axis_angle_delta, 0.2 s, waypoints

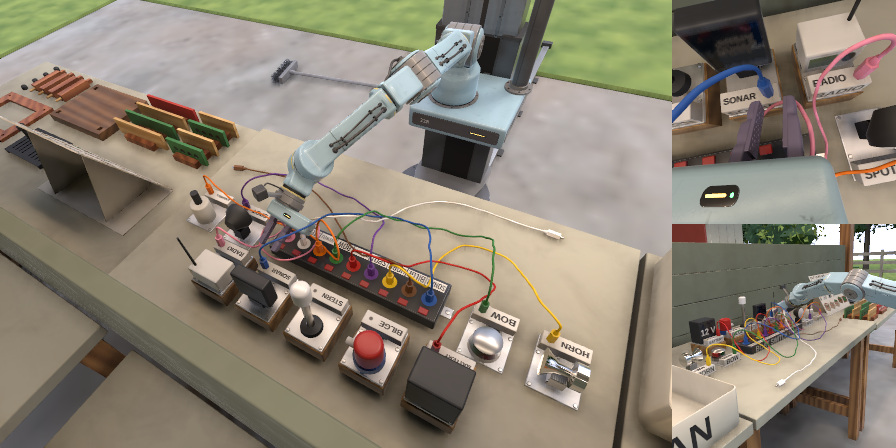R 921 -124 110, 85 -14 -50, -8 -99 13, 24. Camera 1246 317 768, -51 -38 -77, -51 86 -9

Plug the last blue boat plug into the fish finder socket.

position: -0.9 -1.6 1.6; rotation: -0.77 0.30 0.56 13.5
